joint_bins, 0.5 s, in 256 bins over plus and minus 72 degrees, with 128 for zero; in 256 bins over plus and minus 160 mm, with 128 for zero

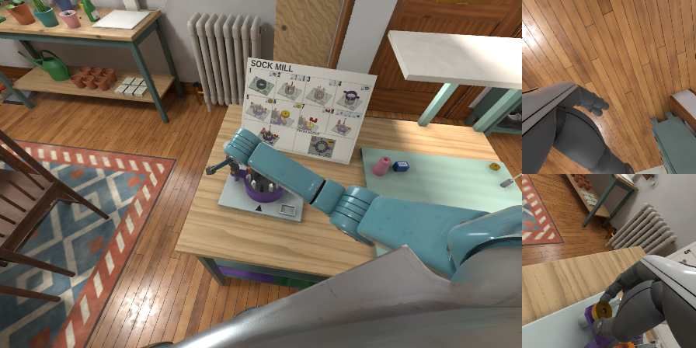R joints 35 9 -40 80 2 -71 43, 554 -102 856, -1 1 -100, 100 -6 -1, 12, tips 11 27 125, 19 63 126, 6 45 69. L joints -44 15 -2 64 2 -54 1, -258 381 640, -95 20 -25, -27 -9 96, 96, tips 15 12 123, 21 -106 124, 4 -106 125. Torso joints 380. Base. Head -21 54. Camera 114 -26 1427, 55 -21 -81, -36 -93 0

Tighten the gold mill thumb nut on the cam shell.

128 128 128 128 128 128 128 48 126 116 129 128 140 129 128 128 128 128 128 128 128 128 128 128 255 128 128 128 128 128 128 128 128 128 128 128 128 128 128 128
